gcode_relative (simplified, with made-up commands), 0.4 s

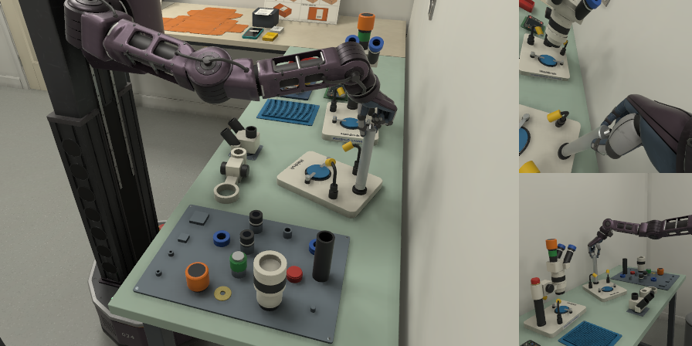R 684 -76 189, 0 0 -100, 70 71 0, 11, tips 14 22 105, 13 53 106, 5 37 59, -8 34 53, -18 34 48. Base. Camera 672 -918 651, -23 78 -59, 96 28 0

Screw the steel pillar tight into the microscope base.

G91 G1 X0.0 Y0.0 Z0.0 A0.0 B0.0 C0.0 S17.8
M100 (thumb) -8.1 -10.8 1.9
M100 (index) 4.9 10.3 2.1
